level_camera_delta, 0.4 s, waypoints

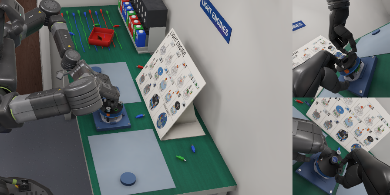R -62 1161 1444, 2 100 1, 94 -2 34, 12, tips 15 28 124, 15 67 126, 7 44 69, -10 40 61, -21 40 55. L -81 1185 1521, 45 84 -30, -70 54 46, 28, tips 15 -17 125, 15 -77 126, 6 -44 75, -10 -40 66, -21 -39 60. Base. Camera 1246, 5 60 79, 100 -8 0

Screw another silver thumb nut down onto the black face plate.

R502500498499450499499t499500500i500499500m499500503r500500504l500499504 L500503499501500501497t500500500i501505499m500500500r500500500l500500500 B500500500
